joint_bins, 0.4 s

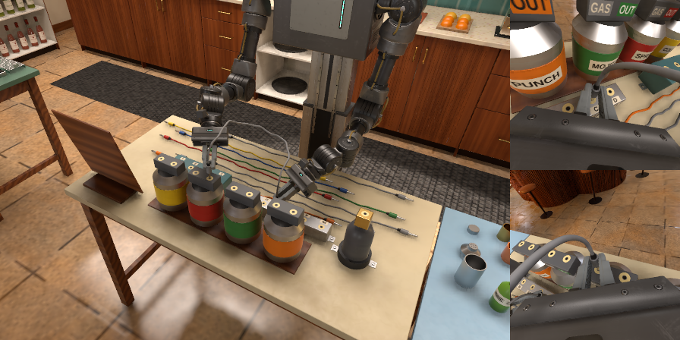R joints 20 1 -4 91 -36 -47 16, 665 -107 234, 75 43 -50, 50 -87 0, 15. L joints 1 -7 2 87 -31 -33 -8, 552 81 89, 71 -48 -52, -56 -83 0, 14. Torso joints 926. Base. Camera 1361 451 935, -67 -38 -63, -50 87 0

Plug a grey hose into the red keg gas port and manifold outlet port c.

125 129 124 115 140 142 116 0 131 129 127 108 133 143 120 1 128 128 128 128
